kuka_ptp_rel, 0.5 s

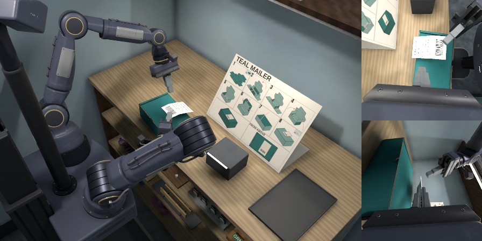R joints 21 44 18 141 134 69 -116, 432 -39 121, 72 69 0, 0 0 100, 0. L joints -13 34 1 82 4 65 99, 512 58 154, -3 -40 -91, -100 7 0, 0. Torso joints 452. Base. Camera -127 -811 1043, 44 55 -71, 78 -63 -1

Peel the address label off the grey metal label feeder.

R: PTP_REL {A1 0.01, A2 -0.14, A3 0.01, A4 0.42, A5 0.04, A6 0.30, A7 -0.27}
R: GRIP(0.0)
L: PTP_REL {A1 -0.11, A2 -0.47, A3 0.02, A4 0.54, A5 -0.03, A6 -0.20, A7 0.08}
SET_base({forward -16.2, left 0.0, turn_left 0.00})
